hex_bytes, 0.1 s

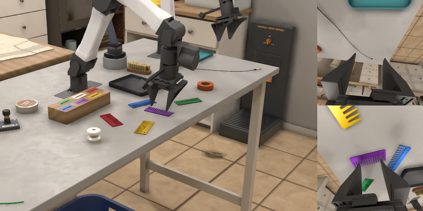R 18 603 1458, -4 98 17, -87 -11 47, 54. L 295 511 2017, 22 94 -28, 71 4 70, 75. Camera 626, 1 38 92, 100 -3 0

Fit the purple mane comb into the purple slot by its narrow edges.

80680A8018377DC85647A800800800800800800000
